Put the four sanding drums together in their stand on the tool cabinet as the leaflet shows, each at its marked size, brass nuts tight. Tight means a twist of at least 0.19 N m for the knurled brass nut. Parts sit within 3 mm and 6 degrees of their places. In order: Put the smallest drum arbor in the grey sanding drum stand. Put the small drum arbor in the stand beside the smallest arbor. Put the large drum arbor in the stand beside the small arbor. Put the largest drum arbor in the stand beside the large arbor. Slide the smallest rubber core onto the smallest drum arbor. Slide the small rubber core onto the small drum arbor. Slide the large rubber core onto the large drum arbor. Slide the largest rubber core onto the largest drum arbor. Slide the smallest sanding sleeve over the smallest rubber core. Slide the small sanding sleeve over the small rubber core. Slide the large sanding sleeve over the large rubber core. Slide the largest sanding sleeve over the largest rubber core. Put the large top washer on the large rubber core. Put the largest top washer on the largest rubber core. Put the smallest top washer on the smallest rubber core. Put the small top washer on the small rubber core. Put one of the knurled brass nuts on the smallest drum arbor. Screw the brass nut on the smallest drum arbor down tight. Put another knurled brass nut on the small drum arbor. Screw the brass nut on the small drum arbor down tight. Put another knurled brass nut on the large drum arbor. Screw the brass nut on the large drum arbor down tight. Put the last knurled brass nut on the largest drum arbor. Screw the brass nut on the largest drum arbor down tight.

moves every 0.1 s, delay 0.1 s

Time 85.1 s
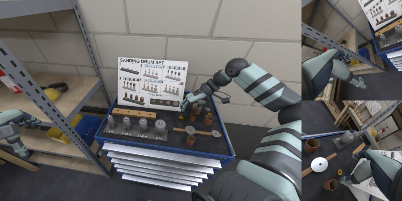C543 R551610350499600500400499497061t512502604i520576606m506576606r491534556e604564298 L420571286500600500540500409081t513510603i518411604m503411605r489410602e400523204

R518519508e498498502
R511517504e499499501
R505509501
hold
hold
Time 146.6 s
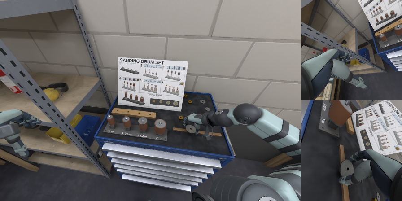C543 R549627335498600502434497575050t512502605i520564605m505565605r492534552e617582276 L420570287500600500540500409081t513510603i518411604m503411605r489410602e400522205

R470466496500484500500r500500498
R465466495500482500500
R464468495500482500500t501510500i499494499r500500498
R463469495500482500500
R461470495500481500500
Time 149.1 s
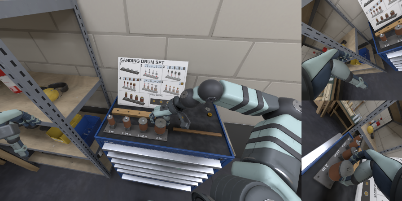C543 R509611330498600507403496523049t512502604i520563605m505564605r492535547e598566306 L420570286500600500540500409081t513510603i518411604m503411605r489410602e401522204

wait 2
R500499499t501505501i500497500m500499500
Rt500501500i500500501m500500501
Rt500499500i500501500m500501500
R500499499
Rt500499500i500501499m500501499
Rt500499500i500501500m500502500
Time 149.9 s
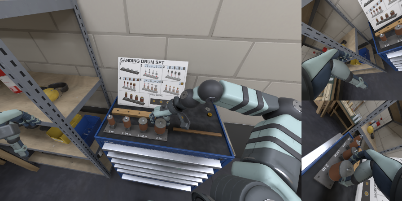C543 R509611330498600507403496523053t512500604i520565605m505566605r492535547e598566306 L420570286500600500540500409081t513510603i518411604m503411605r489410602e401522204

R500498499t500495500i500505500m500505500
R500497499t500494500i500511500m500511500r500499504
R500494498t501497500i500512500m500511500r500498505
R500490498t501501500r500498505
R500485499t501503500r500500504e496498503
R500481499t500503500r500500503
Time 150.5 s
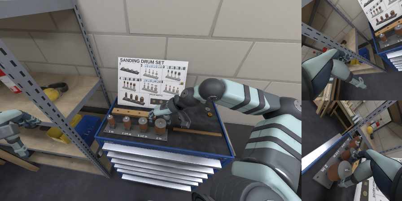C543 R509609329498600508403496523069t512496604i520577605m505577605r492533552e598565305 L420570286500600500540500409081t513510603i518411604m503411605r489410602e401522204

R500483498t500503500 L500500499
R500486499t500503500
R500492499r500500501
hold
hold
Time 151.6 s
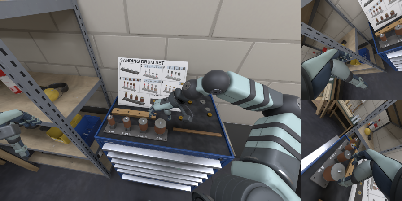C543 R509601330498600508403496523062t513496604i517585605m504556598r492534556e597563306 L420571287500600500540500409081t513510603i518411604m503411605r489410602e401523204

Rm501488475
hold
Ri500503499m500499494
Rm500500496
hold
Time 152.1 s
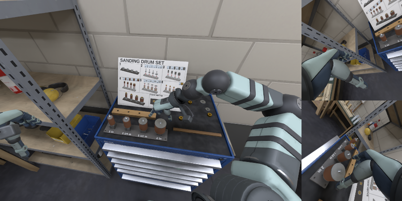C543 R509602330498600508403496523059t513490603i513586605m505537564r492534556e597563306 L420571287500600500540500409081t513510603i518411604m503411605r489410602e401523204

hold
R502499500i500499500
R511496505500502500500t500503501i500496501
R522494511500505500500t500507501i500493500
R533498516500508500500t500509499i500492495
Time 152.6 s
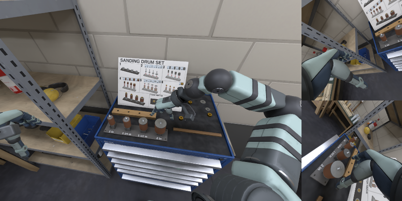C543 R514600332498600507404496526055t513492604i513583606m505537563r492534556e600564304 L420571287500600500540500409081t513510603i518411604m503411605r489410602e401523204

R540505520499511500500t500510494i500491490
R544510523499512500500t500511489i500491487
R545512524499513500500t500511488i500492490
R545513523499514500500t501510491i500497495
R544514523499514499500t500504495i500497498
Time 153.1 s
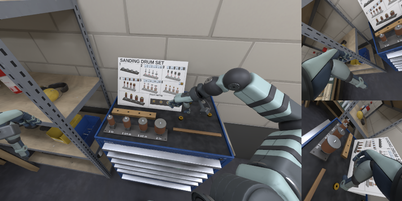C543 R537606346499600506412496548030t513510592i513568592m505537563r492534556e609571293 L420571287500600500540500409081t513510603i518411604m503411605r489410602e400523204

R544515523499515499500t500503499i500497500
R544515523499515500500t500503500i500498500
R544516523499515500500t500505499i500497499m500500498r500500498
R543517523499515500500t500500499i500499500m500499500r500501500
R543518522500515500500t500499500
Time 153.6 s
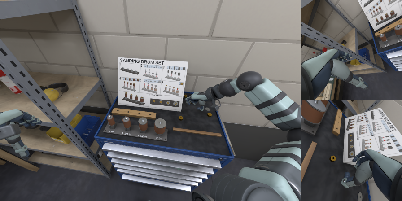C543 R561615360500600503429498571023t513515590i513565591m505537562r492534555e613576288 L420571287500600500540500409081t513510603i518411604m503411605r489410602e400523204

R542518522500514500500m500500501r500500501
R541519522499513500500
R540520521499512500500
R535520518500511500500
R529519515500509499500
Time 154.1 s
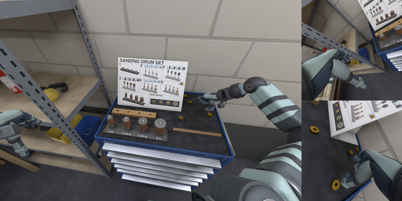C543 R584626372500600501448499586025t513513591i513565591m505537563r492534556e613577288 L420571287500600500540500409081t513510603i518411604m503411605r489410602e400523204

R521517510500506499500
R513514506500504500500
R505508502
R501502500501501500500
hold
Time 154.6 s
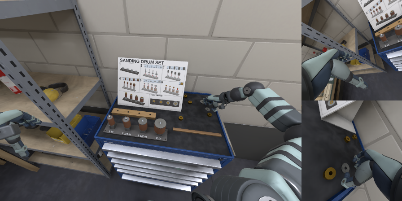C543 R590633376500600500454500589025t513513591i513565591m505537563r492534556e612577289 L420571286500600500540500409081t513510603i518411604m503411605r489410602e400523204

hold
hold
hold
R498498498
hold
hold
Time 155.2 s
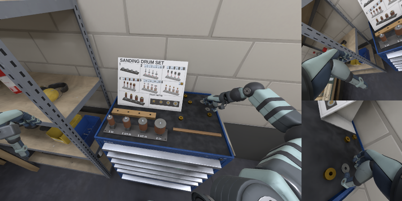C543 R590633376500600501454499589025t513513591i513565591m505537563r492534556e612578289 L420571287500600500540500409081t513510603i518411604m503411605r489410602e400523204

hold
R500505498
R501511498
R501512499
R500510499
R499505498
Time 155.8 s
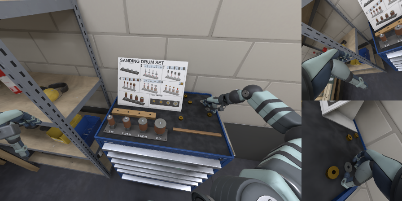C543 R590637376500600501455499589025t513513591i513565591m505537563r492534556e612578289 L420571287500600500540500409081t513510603i518411604m503411605r489410602e400523204

hold
Ri500501500
hold
Rt500502500i500499501
Rt500504500i500495501
hold
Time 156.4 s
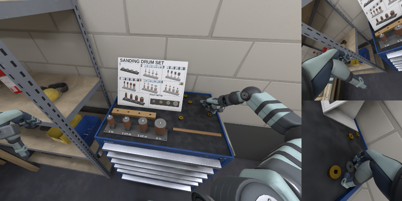C543 R590638376500600501455499589023t513515591i513565591m505537563r492534556e612578288 L420571287500600500540500409081t513510603i518411604m503411605r489410602e400523205

Rt501504500i501495500
Ri501495500
Ri501495500
Rt500501500i500495500
Rt500503500i500495501
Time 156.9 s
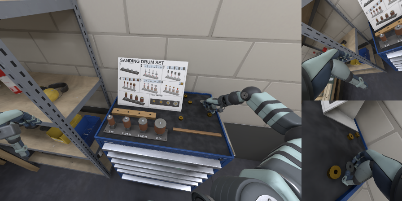C543 R590638376500600501454499589016t514519591i514557591m505537563r492534556e612578288 L420571287500600500540500409081t513510603i518411604m503411605r489410602e400523205

Rt500500499i500499500
Rt500502499i500498499m500500498r500500498
R500499499t500503499m500500497
R497493498500499500500t500504499i500496499r500500497
R492485497500497500500i501495499m500500497
R481481495500495500500r500500498
R469481493500493500500t500503499m500500497r500500498
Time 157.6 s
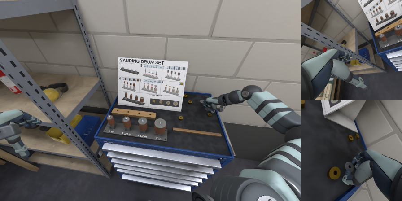C543 R589635375500600500453500588014t514520591i514557592m505537559r492534553e612578288 L420571287500600500540500409081t513510603i518411604m503411605r489410602e400523204

R460482490500491499500r500500498
R454482488500489500500
R451482487500488500500m500500498r500501498
R450483487500488500500
R450485487500487500500
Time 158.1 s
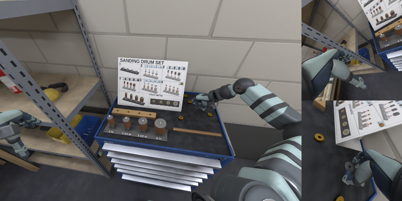C543 R567626370500600500438500578014t514520591i515557592m505537556r492534550e611576291 L420571287500600500540500409081t513510603i518411604m503411605r489410602e400523204

R449485487500486500500
R449485487500486501500m500501499r500501499e486492519
R449486487500486501500e484492520
R449487486499486500500e481490522
R449486486500485500500e478490523
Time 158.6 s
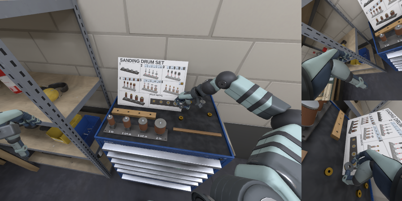C543 R540618363500600500420500560014t514520591i515557592m505538554r492536548e604571300 L420571287500600500540500409081t513510603i518411604m503411605r489410602e401522204

R449487487500485500500
R449488487500485501500
R449488487500486501500
R449488486500486500500
R449488487500485500500
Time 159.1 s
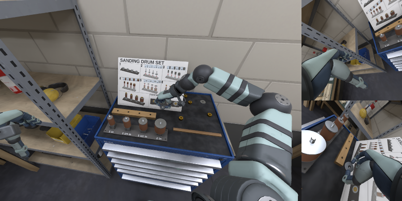C543 R509611355500600500405500532014t514520591i515557592m505538554r492536548e587563314 L420571286500600500540500409081t513510603i518411604m503411605r489410602e401523204

R449488487500485501500
R449489486500486501500e459492517
R449490486500487501500
R449491487500487500500
R449491487500487500500
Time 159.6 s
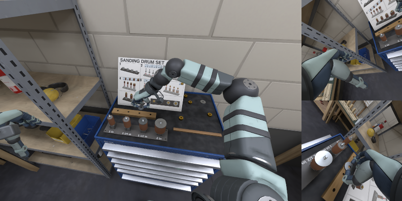C544 R483606348500600500400500508014t514520591i515557592m505538554r492536548e569558321 L420571286500600500540500409081t513510603i518411604m503411605r489410602e401522204

R449492486500488500500
R450493486500489501500
R455495488500491501500e454499500
R462498489500492500500
R472503492500494500500
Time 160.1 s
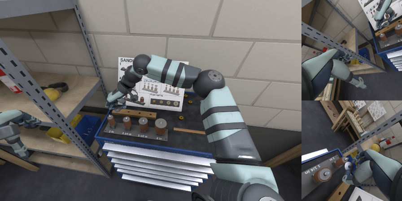C543 R456602341500600500401500486014t514520591i515557592m505538554r492536548e543553323 L421571286500600500540500409081t513510603i518411604m503411605r489410602e401522204

R482505494501496501500
R492504497
hold
hold
hold
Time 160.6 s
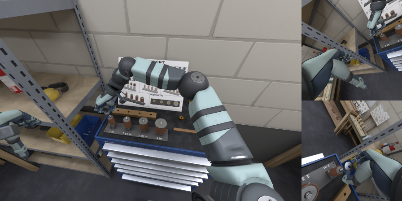C543 R447604339500600500402500480014t514520591i515557592m505538554r492536548e533554322 L421571286500600500540500409081t513510603i518411604m503411605r489410602e401522204

hold
hold
R502500499
R503500499
hold
R502499499
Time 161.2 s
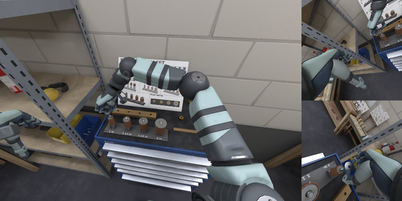C543 R447604339500600500402500480014t514520591i515557592m505538554r492536548e534554322 L421571286500600500540500409081t513510603i518411604m503411605r489410602e401523204

hold
hold
R502503499495500499500
R503507500491500499500
R502509500493500499500
R502508499
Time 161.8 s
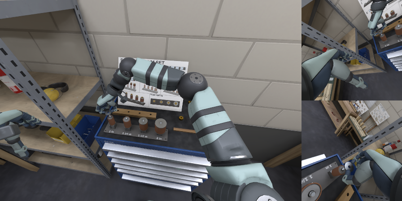C543 R448606339501600492402500480014t514520591i515557592m505538554r492536548e532556322 L421571286500600500540500409081t513510603i518411604m503411605r489410602e401523204

R502509498499500500500
R502511498
R501511499
R501510499
R501506499
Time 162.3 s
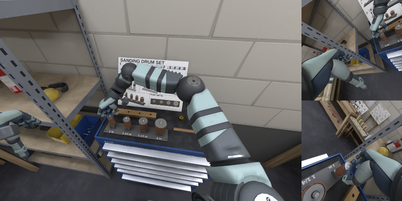C543 R448612339502600491402500480014t514520591i515557592m505538554r492536548e532559323 L421571286500600500540500409081t513510603i518411604m503411605r489410602e401523204

hold
hold
R502499499t500502499i501496498
Rt500501500i500499500
R501498499t500499500i500501500
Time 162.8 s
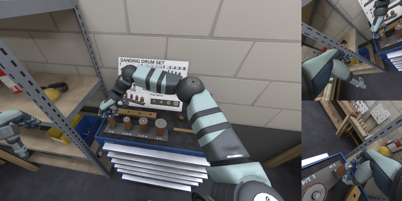C543 R448613338502600491402500480014t514520591i515557592m505538554r492536548e533559323 L421571286500600500540500409081t513510603i518411604m503411605r489410602e401523204

hold
Rt500498500i500502500
Rt499497500i499504500m500499503r500499502
Rt499494500i499507500m500500505r500499504
R502497500t498492500i499509500m500499506r500499505
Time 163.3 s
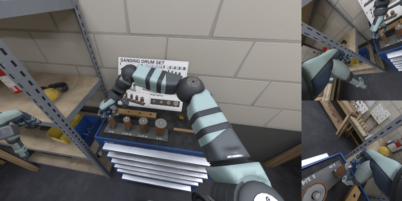C543 R448613338502600491402500480017t514518591i514559592m505537555r492536549e532559323 L421571286500600500540500409081t513510603i518411604m503411605r489410602e401523204

R503491500500501500500m500500505r500499504
R506486500500502500500r500499503
R519487501501504500500t500498500m500500502
R533490503501505500500r500500502
R545494505501506500500e543504504
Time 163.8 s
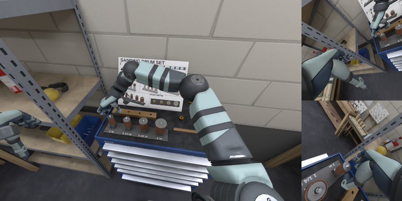C543 R453608339501600492401500484029t512510591i513568592m505537562r492534555e542556324 L421571286500600500540500409081t513510603i518411604m503411605r489410602e402523204

R551498506500508500500i499501500
R552501507500509500500
R552501507501509499500
R552503507501509499500
R551503508501510499500
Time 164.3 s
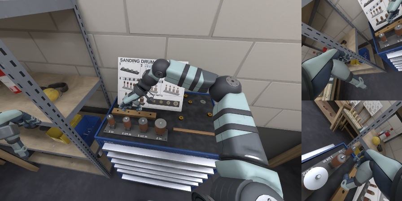C544 R477607343500600492400500498030t513510591i513569592m505537562r492534556e563559323 L420571286500600500540500409081t513510603i518411604m503411605r489410602e401523204

R551504509501510499500e539510487
R551505509501510499500
R551505509501510499500
R550505510501511499500
R550506511501511499500
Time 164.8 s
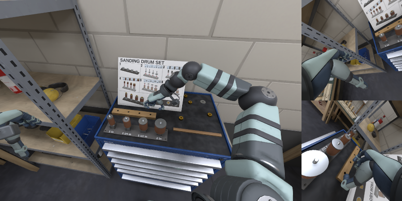C544 R505610349500600494402501518030t513510591i513569592m505537562r492534556e586563315 L420571286500600500540500409081t513510603i518411604m503411605r489410602e401523204

R550506511501510500500
R550506511501511500500
R549507512501511499500
R548507514501511499500
R548508514501511499500
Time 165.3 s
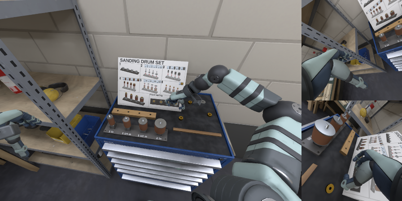C543 R535614358499600497408501540030t513510591i513569592m505537562r492534556e603569302 L420571286500600500540500409081t513510603i518411604m503411605r489410602e400523204

R548509515501510499500
R547509516501510499500
R546510518501510499500
R546511519501510499500
R544511521501510499500
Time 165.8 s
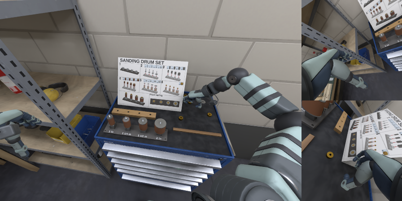C543 R559619367499600498417501555030t513510591i513569592m505537562r492534556e607572297 L420571287500600500540500409081t513510603i518411604m503411605r489410602e400523204

R542512523501509499500
R539514527501509500500
R535515529501509500500e483501521
R527514529501507499500
R519514527501506499500
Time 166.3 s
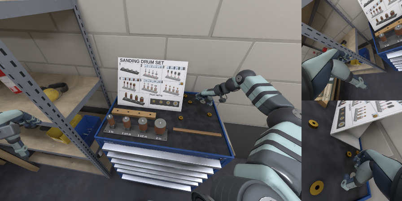C543 R582627382499600499428500569030t513510591i513569592m505537562r492534556e602572302 L420571287500600500540500409081t513510603i518411604m503411605r489410602e400523204

R512510523501505499500
R507508517501503499500
R503503509
R501500502501501500500
hold
